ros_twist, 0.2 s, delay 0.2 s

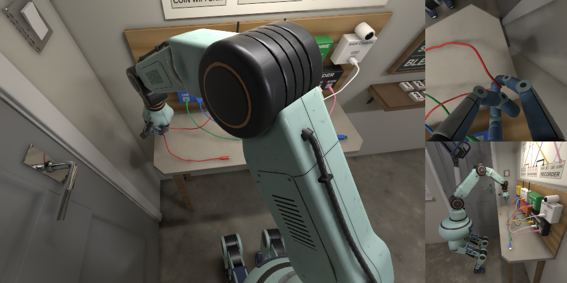R 475 324 833, 6 6 -100, 79 61 9, 11, tips 0 27 100, 6 2 145, -6 2 145. Base. Head -8 57. Camera 50 201 1396, 54 -7 -84, -13 -99 0

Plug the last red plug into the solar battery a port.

twist: {linear: {x: 0.001, y: -0.002, z: -0.004}, angular: {x: 0.00, y: 0.00, z: 0.00}}
gripper: {position: 0.008}
thumb: {thumb_x: 0.000, thumb_y: 0.005, thumb_z: 0.005}
index: {index_x: 0.000, index_y: 0.000, index_z: 0.000}
middle: {middle_x: 0.000, middle_y: 0.000, middle_z: 0.000}
cmd_vel: {linear: {x: 0.000, y: 0.000}, angular: {z: 0.00}}
head: {pan: 0.00, tilt: 0.00}
